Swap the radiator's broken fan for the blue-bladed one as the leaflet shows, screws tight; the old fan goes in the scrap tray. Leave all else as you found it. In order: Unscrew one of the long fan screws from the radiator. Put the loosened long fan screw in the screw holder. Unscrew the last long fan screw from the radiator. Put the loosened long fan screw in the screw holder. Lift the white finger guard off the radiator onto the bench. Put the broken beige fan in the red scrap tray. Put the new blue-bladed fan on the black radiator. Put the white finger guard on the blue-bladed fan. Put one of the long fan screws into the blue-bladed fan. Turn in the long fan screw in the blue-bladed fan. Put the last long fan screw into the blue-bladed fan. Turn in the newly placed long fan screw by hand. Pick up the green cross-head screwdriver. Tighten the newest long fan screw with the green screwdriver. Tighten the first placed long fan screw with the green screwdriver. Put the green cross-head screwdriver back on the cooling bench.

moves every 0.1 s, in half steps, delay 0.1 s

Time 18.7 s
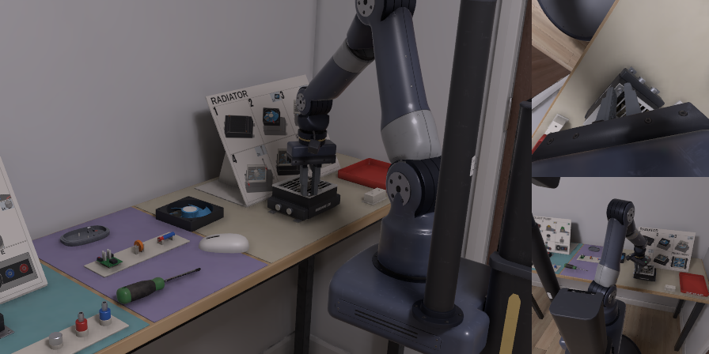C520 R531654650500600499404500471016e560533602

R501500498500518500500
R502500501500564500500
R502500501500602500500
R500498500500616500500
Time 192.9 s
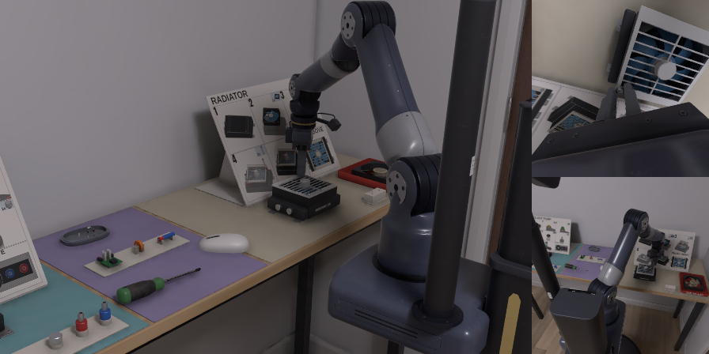C520 R528654687500600500499500400016e556547623

R501498498499382502500
R503498499500380500500
R501500498500380500500
R500500500499382502500
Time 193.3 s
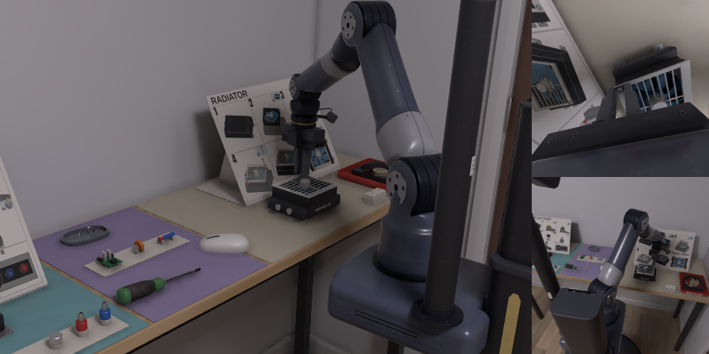C520 R528654687500600500577500437016e556547623

R500498500499382502500
R501498498500380500500
R501498498500380500500
R501498498500380500500
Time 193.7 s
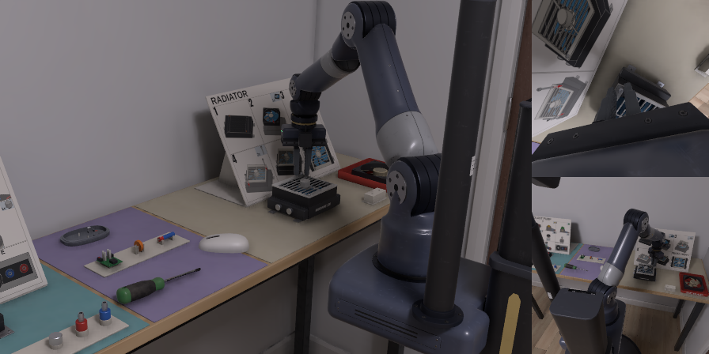C520 R528654687500600500598500520016e556547623

R503500499500382500500
R501500498500380500500
R500498500499382502500
R500498500499380502500
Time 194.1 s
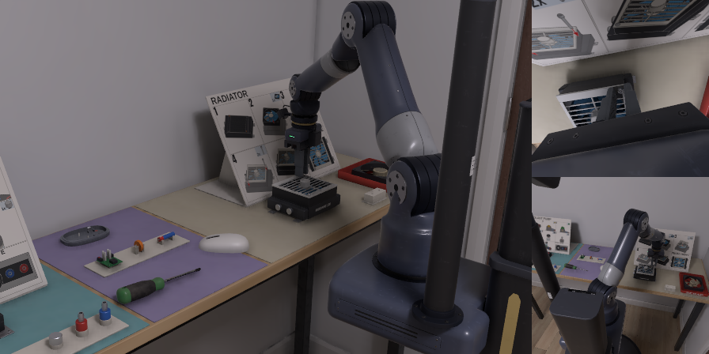C520 R528654687500600500546500589016e556547623

R501500498500380500500
R501500498500380500500
R501498498500382500500
R501498498500382500500
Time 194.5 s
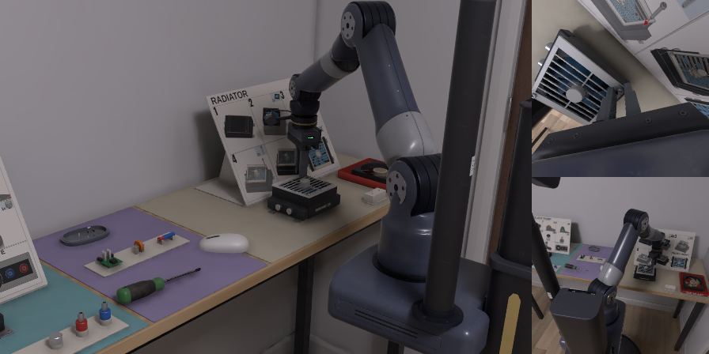C520 R528654687500600500459500591016e556547624

R501498498499382502500
R501498498499382502500
R503498499502382501500
R501498498502390501500
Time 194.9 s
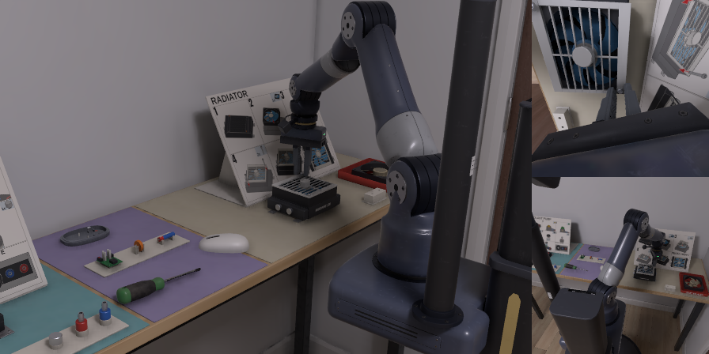C520 R528654687500600500403500526016e556547624

R500498500500430500500
R500500500
R501500498500496500500
hold
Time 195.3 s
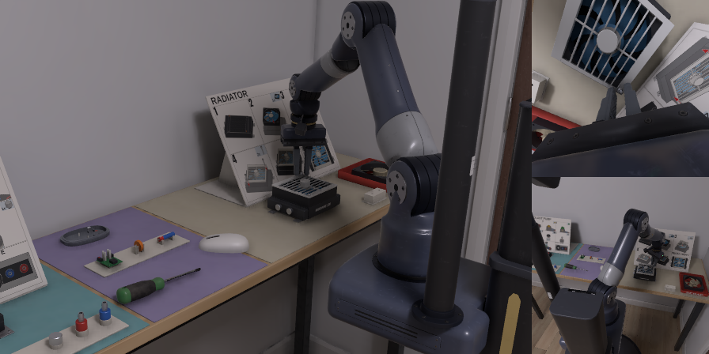C520 R528654687500600500401500484016e556547623

hold
R500498500500500500484
hold
hold
hold
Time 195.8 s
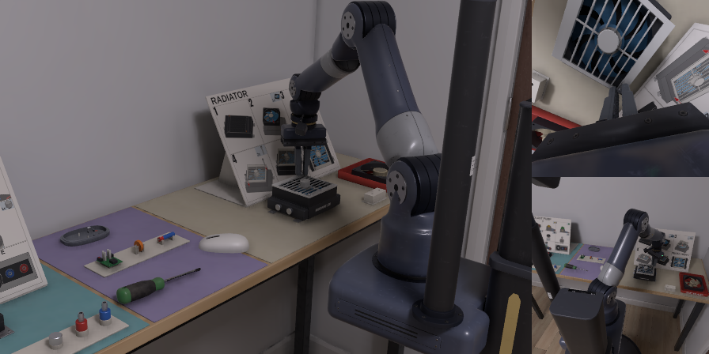C520 R528654687500600500401500484008e556547623

R501500498500508500500
R501500498500550500500
R501500498500594500500
R501500498500614500500
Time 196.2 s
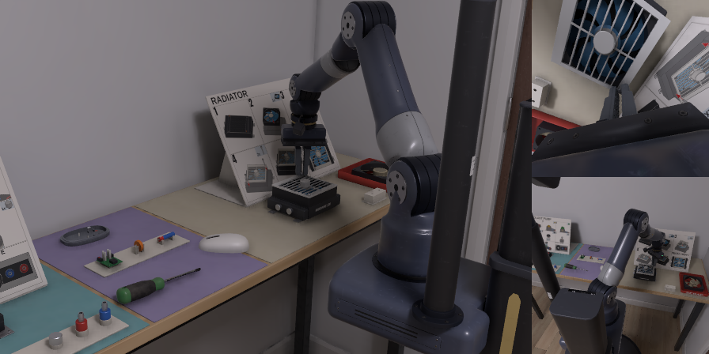C520 R528654687500600500400500500008e556547624

R501500498500620500500
R501500498500620500500
R501498498500620500500
R501498498501620498500
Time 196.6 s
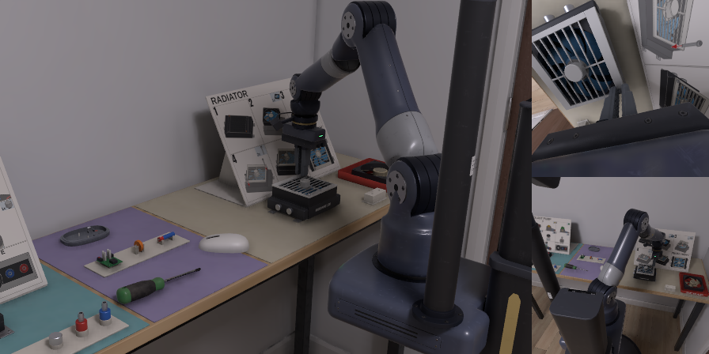C520 R528654687500600500435500576008e556547624

R501498498501618498500
R501498498500618500500
R500498500500620500500
R500498500500618500500
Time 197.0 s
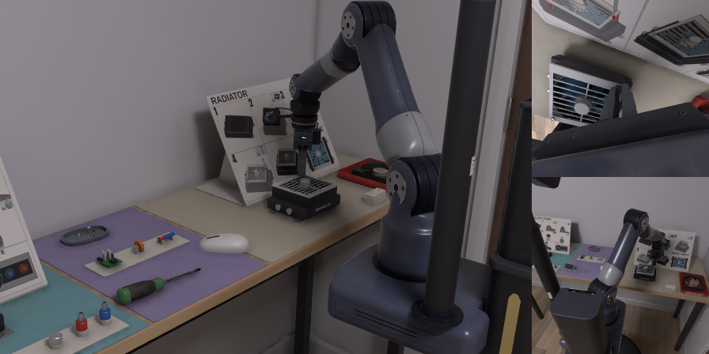C520 R528654687500600500519500598008e556547623

R500498500500620500500
R501498498502618501500
R501498498501618498500
R501498498500620500500
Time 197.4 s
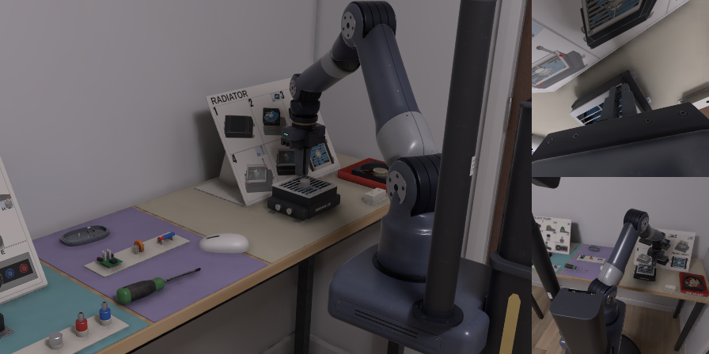C520 R528654687500600500588500548008e556547623

R501498498500620500500
R501498498500618500500
R501498498500618500500
R501498498500618500500
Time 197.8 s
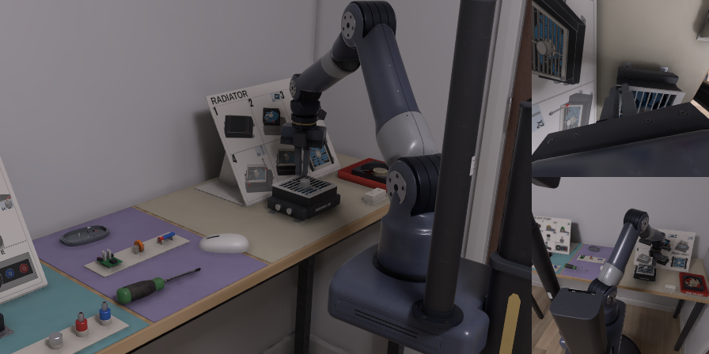C520 R528654687500600500592500461008e556547623

R501498498501620498500
R501498498501620498500
R501498498500620500500
R501498498500620500500
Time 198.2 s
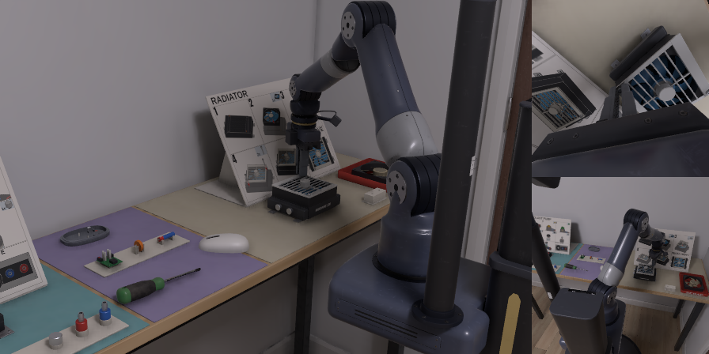C520 R528654687500600500528500404008e556547623

R501498498500618500500
R501498498500620500500
R501498498500612500510
R501498498500572500508
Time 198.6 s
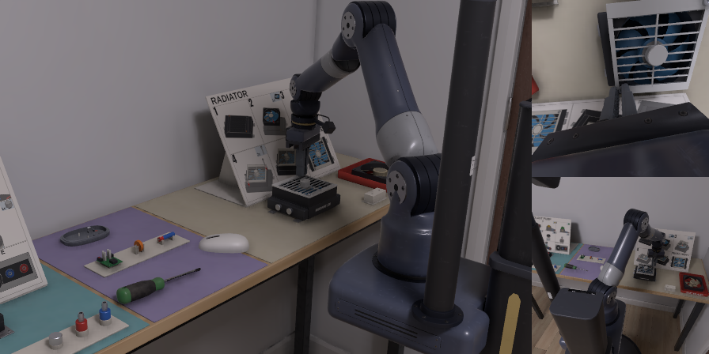C520 R528654687500600500443500418008e556547624

hold
hold
hold
hold
R500488500
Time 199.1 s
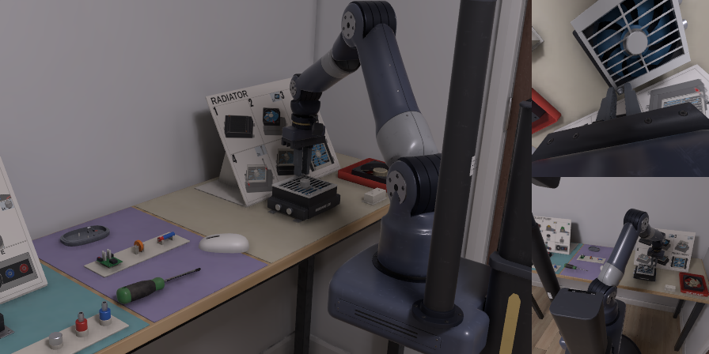C520 R528654687500600500420500440016e556547624

R497474493500494500528
R482460469502458501500
R464458441503422502500
R450470418504412505500
